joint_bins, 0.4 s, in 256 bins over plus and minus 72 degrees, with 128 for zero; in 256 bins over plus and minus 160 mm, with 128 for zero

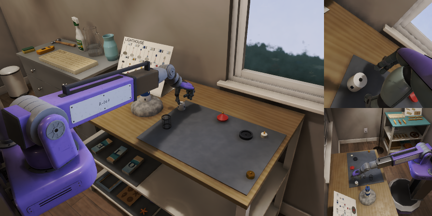R joints -17 80 123 -14 -45 23, 732 188 874, 0 0 -100, 100 0 0, 56, tips 15 12 122, 24 83 124, 6 83 123, -8 31 78, -18 32 70. Torso joints 676. Camera 23 -703 1565, 45 71 -54, 81 -58 -9

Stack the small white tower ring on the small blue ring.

124 123 137 124 132 135 127 128 132 128 128 123 128 128 124 128 128 128 128 128 128 128 128
